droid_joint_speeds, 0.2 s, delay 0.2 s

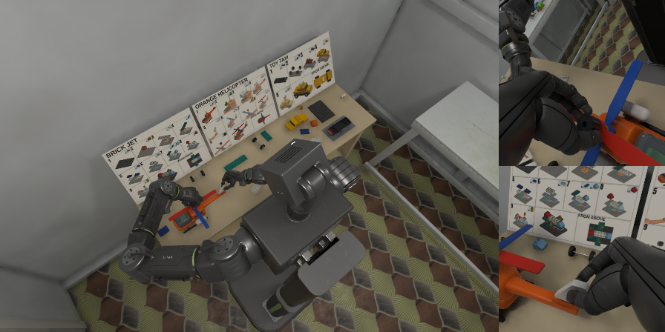R joints 5 25 -44 109 13 -43 64, 419 12 113, 0 64 -77, 100 1 0, 0, tips 14 29 104, 14 46 105, 6 38 53, -9 36 47, -18 35 43. L joints 54 51 -77 96 102 -69 -85, 418 172 151, 4 1 -100, 48 88 3, 21, tips 15 -20 104, 19 -53 105, 4 -54 106, -8 -34 51, -18 -33 46. Torso joints 869. Base. Camera -81 292 1404, 35 -30 -89, -61 -79 2

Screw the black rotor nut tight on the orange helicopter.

[0.00, 0.00, 0.00, 0.00, 0.00, 0.00, 0.00, 1.00, 0.000, 0.000, 0.000, 0.000, 0.000, 0.000, 0.000, 0.000, 0.000, 0.000, 0.000, 0.000, 0.000, 0.000, 0.000, -0.25, 0.49, -0.07, 0.75, -1.23, 1.29, 2.57, 0.47, -0.008, 0.033, 0.000, 0.000, -0.050, 0.000, 0.002, -0.048, 0.000, 0.001, 0.003, 0.014, -0.005, 0.000, 0.014, -0.001, 0.000, 0.000, 0.00]
